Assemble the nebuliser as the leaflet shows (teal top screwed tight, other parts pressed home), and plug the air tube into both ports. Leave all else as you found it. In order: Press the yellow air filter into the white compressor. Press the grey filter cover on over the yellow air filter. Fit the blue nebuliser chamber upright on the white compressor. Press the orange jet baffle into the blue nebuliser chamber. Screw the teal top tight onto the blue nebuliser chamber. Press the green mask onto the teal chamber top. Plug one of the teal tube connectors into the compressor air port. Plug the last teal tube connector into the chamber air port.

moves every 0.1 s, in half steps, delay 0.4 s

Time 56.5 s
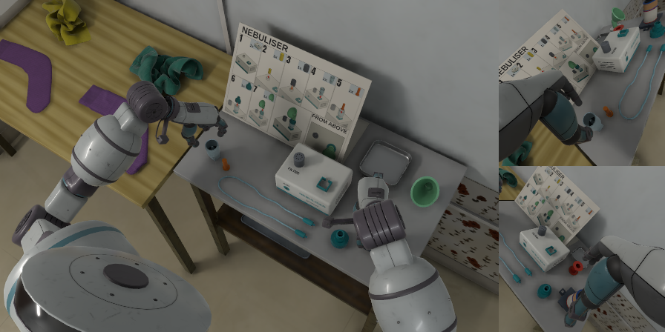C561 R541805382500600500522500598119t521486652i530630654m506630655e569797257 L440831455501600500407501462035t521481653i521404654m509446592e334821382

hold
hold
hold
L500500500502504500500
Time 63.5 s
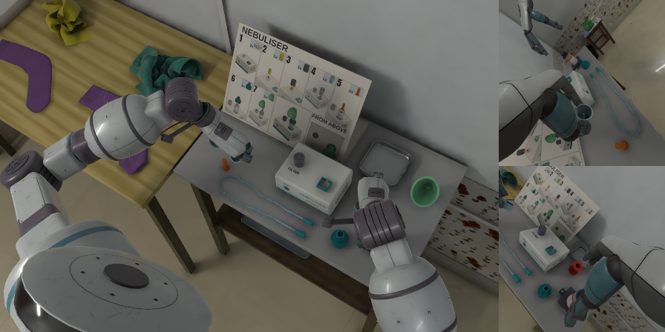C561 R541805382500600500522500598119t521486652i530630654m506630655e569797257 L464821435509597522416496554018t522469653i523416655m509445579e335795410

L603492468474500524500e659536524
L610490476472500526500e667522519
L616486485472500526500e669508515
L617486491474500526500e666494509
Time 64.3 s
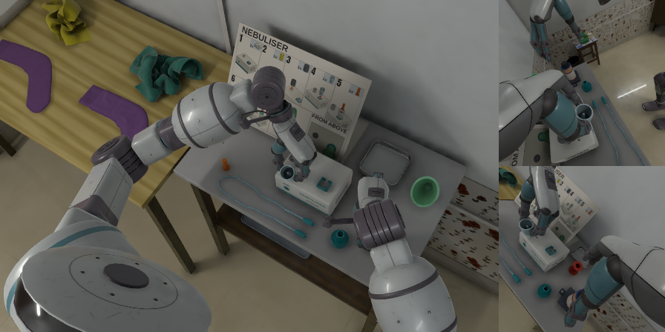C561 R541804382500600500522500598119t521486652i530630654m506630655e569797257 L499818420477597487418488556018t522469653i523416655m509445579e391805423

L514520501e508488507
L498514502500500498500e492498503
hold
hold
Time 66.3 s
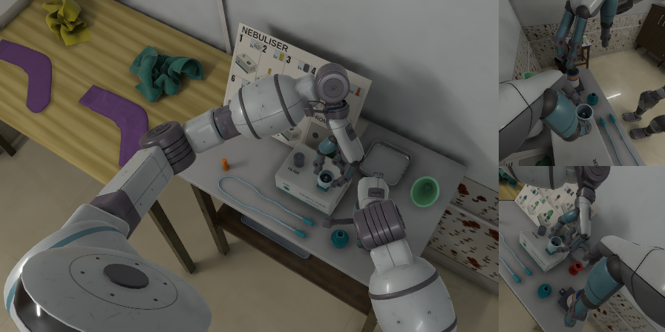C561 R541805382500600500522500598119t521486652i530630654m506630655e569797257 L521821417457587474422480560018t523469653i523416655m509445579e420796427

L499508516480498496500
L497504510486500497500
L498500504
L500500502498500500500
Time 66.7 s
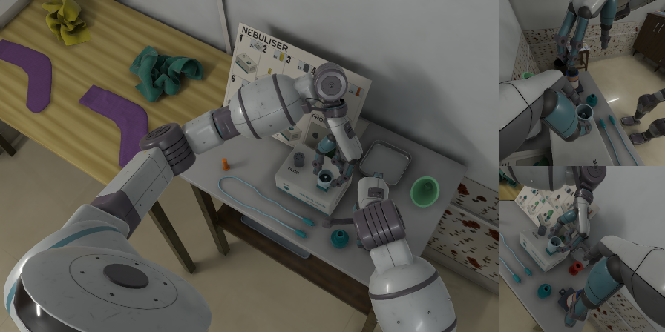C561 R541805382500600500522500598119t521486652i530630654m506630655e569797257 L520821418459585467422486561018t523469653i523416655m509445579e420797426

hold
hold
L498506500
L498514498
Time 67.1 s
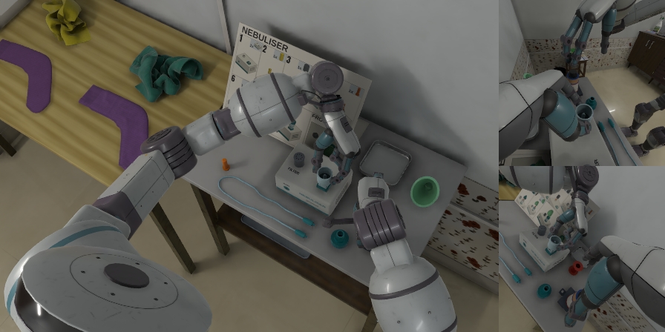C561 R541805382500600500522500598119t521486652i530630654m506630655e569797257 L520822420461582458422495562018t523469653i523416655m509445579e420799425

L496520498
L496526496
L496532496
L494538496
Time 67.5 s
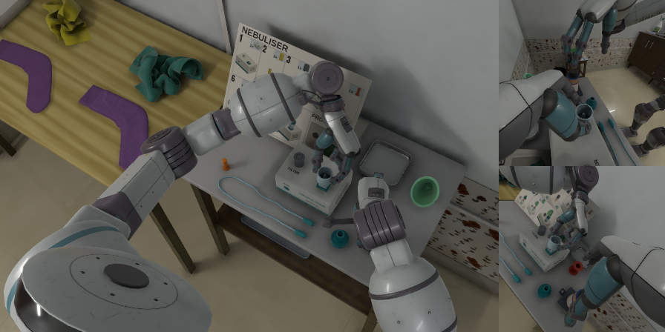C561 R541805382500600500522500598119t521486652i530630654m506630655e569797257 L520823420461582458422495562018t523469653i523416655m509445579e420799425

L494538496
hold
hold
hold
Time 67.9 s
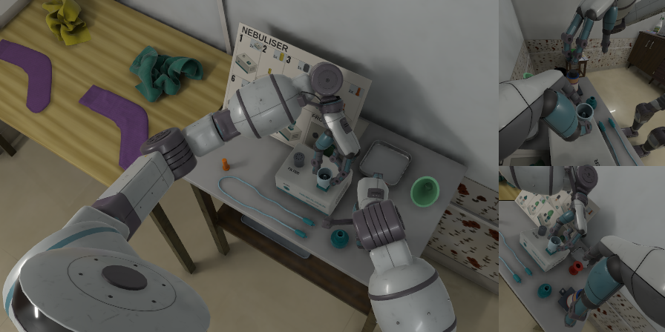C561 R541804382500600500522500598119t521486652i530630654m506630655e569797257 L520824420462582458422495562018t525469652i524416655m509445579e420800424

L494526496t500482496i502518495
L494518496t500499500i500501500
L496508498t500501500i500499500
L498500498
L498498498
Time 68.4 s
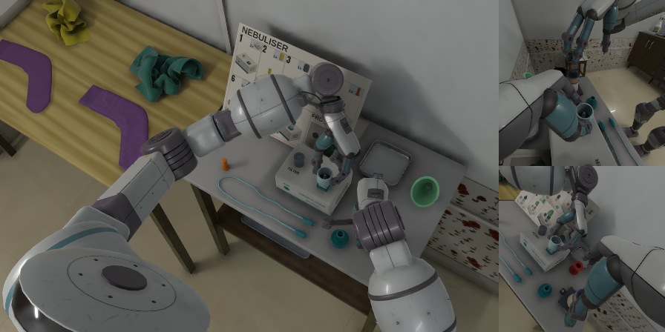C561 R541805382500600500522500598119t521486652i530630654m506630655e569797257 L520824420462582458422495562018t525469652i524417654m509445579e421800424

Lt501500500i500501500
Lt501504500i500497500
Lt499505500i498494500m500501506
Lt498504500i498494500m500502509
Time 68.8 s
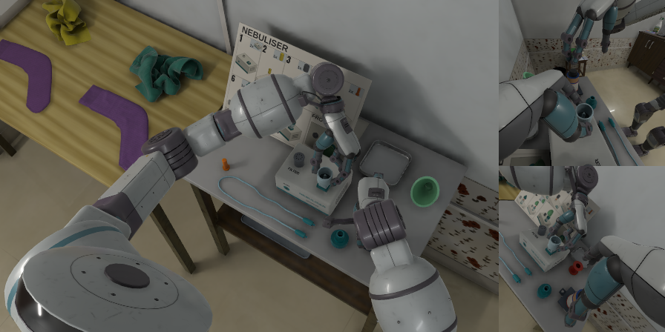C561 R541805382500600500522500598119t521486652i530630654m506630655e569797257 L520824420461582458422495562021t524472653i524414654m509445579e420800424

Li498497500m500502509
Lt498500500m500500507
Lm500499505
Lt499499501
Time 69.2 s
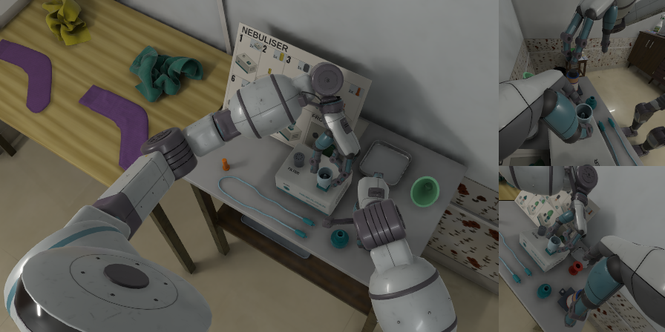C561 R541804382500600500522500598119t521486652i530630654m506630655e569797257 L520824420461582458422495562027t524475653i523410655m509446582e420800424

hold
hold
Le507512490
Le514526477
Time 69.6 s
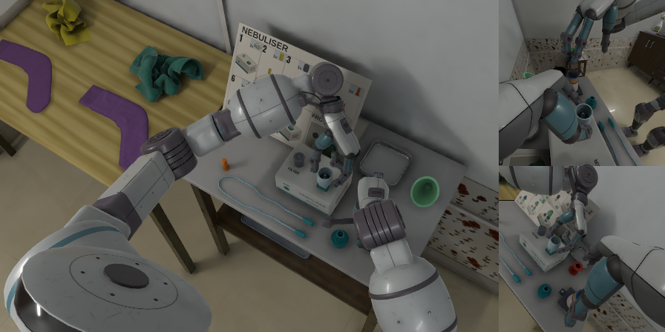C561 R541804382500600500522500598119t521486652i530630654m506630655e569797257 L520824420461582458422495562028t522476653i522408655m509446592e420800424

L500504500e520536469
Le520534469
hold
hold
hold
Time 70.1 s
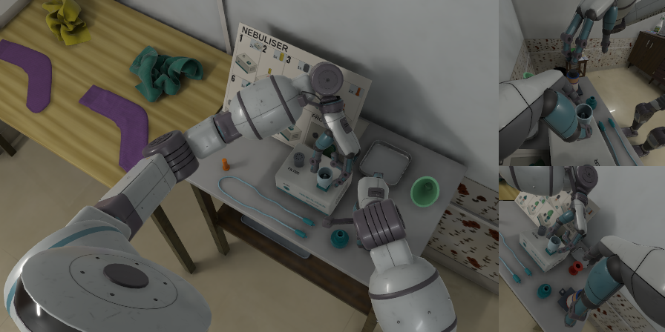C561 R541805382500600500522500598119t521486652i530630654m506630655e569797257 L520824420461582458422495562028t522475654i522408655m509446592e421802422

hold
hold
hold
L500486500t500496500i501503500
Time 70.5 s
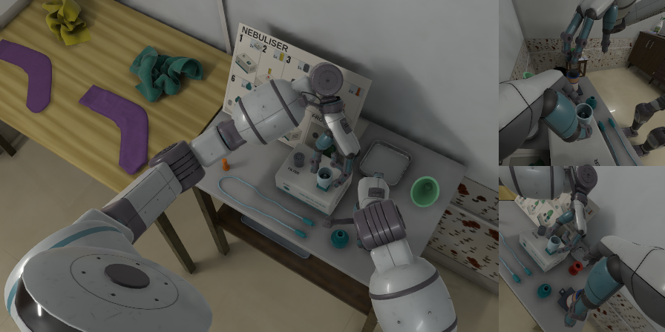C561 R541804382500600500522500598119t521486652i530630654m506630655e569797257 L520824420461582458422495562028t522475654i522408655m509446592e424807418

L496470502t500494500i501505500e495486512
L485452507502496498500e479484518
L467444513504490496500t500496499i500504500e456490519
L434452523509480493500t500497499
L405468535515474491500t500494499i501507499m500500499
L388486542519470491500t500494499i501506499m500500497
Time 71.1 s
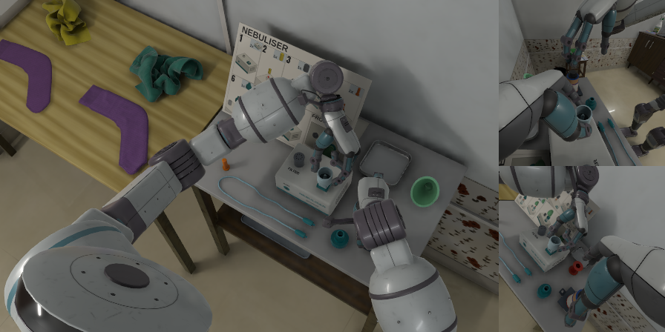C561 R541805382500600500522500598119t521486652i530630654m506630655e569797257 L520821420461582458422495562023t522472654i522411655m509446592e424805419

L386492541519468491500t500501500i500501500m499500501
L387498539519468491500t500495499i500507499m499500500
L389500538519470491500t499504501i499498501m500500502
L391498538519472493500
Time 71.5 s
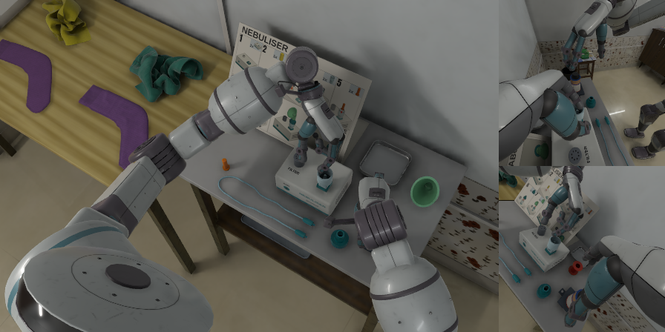C561 R541805382500600500522500598119t521486652i530630654m506630655e569797257 L508812424470587460414494551016t522467653i523415654m509446592e407805423

L395500538519472493500
L401504535519472493500
L409506531518474495500e383480457
L418518528518474495500e419524436
